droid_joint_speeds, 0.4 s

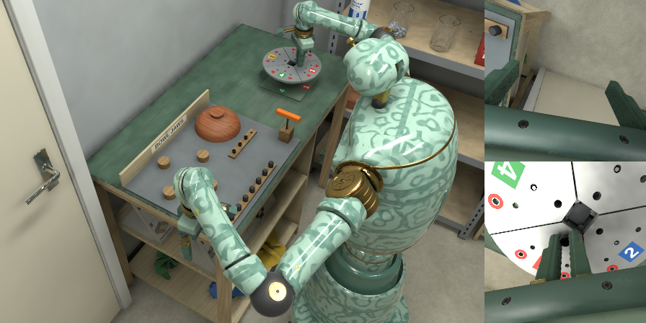R joints 57 76 -33 99 130 -132 -154, 452 -484 116, 0 0 -100, 64 -77 0, 12. L joints 65 75 -33 113 151 -149 94, 422 420 169, -1 0 -100, -1 100 0, 110. Torso joints 246. Base. Camera 74 994 1178, 26 -63 -74, -92 -40 2

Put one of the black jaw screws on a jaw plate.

[0.19, 0.06, -0.26, 0.00, -0.02, 0.14, 1.51, 1.00, 0.00, 0.00, 0.00, 0.00, 0.00, 0.00, 0.00, 0.00, 0.000, 0.000, 0.000, 0.000]
